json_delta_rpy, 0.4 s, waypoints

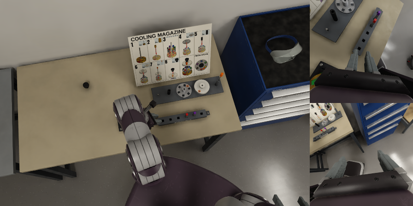R 180 -362 249, 61 30 -73, 33 -94 -10, 94. L 317 266 97, 39 -41 -83, -59 -80 11, 23. Base. Camera -31 126 1396, 31 13 -94, 40 -92 0

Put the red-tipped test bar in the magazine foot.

{"right": {"position": {"x": 0.1, "y": -0.9, "z": -0.4}, "rotation": {"roll": 0.1, "pitch": 0.0, "yaw": 0.0}}, "left": {"position": {"x": 66.8, "y": -86.5, "z": -4.4}, "rotation": {"roll": 2.2, "pitch": -2.6, "yaw": -13.8}}, "base": {"forward": 0.0, "left": -0.1, "turn_left": 0.0}}
